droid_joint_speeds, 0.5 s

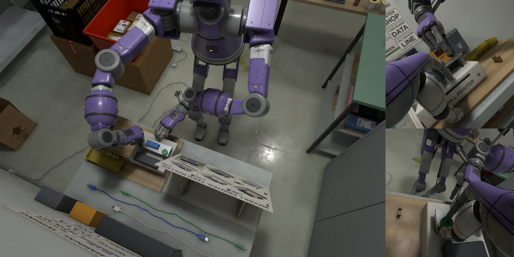R joints 112 34 -102 51 126 -99 -126, 526 -240 113, 0 0 -100, -78 62 0, 11, tips 16 28 125, 16 64 126, 7 45 63, -10 43 56. L joints 89 12 -109 108 -16 -71 96, 447 -152 52, 45 -26 -85, -73 43 -53, 60, tips 15 -10 124, 24 -85 125, 6 -84 126, -10 -40 66. Torso joints 431. Base. Camera 887 151 1086, -43 -15 -89, -22 97 -6

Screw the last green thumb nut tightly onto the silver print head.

[-0.01, -0.02, -0.01, -0.01, -0.02, 0.00, -0.01, 1.00, 0.000, 0.000, 0.000, 0.000, 0.000, 0.000, 0.000, 0.000, 0.000, 0.000, 0.000, 0.000, 0.00, 0.00, 0.00, 0.00, 0.00, 0.00, 0.00, 0.38, 0.000, 0.000, 0.000, 0.000, 0.000, 0.000, -0.002, -0.002, 0.000, 0.000, 0.000, 0.000, 0.000, 0.000, 0.000, 0.000]
